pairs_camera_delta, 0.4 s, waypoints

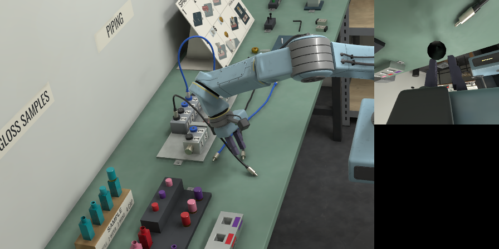R 136 70 1727, 43 86 28, 61 -50 61, 21. Base. Camera 1901, -15 -82 -55

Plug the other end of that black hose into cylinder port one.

position x=+24 y=+43 z=+14 rotation rx=-0.4 ry=+4.0 rz=+0.9 | base forward=+0 left=+0 turn_left=+0.0
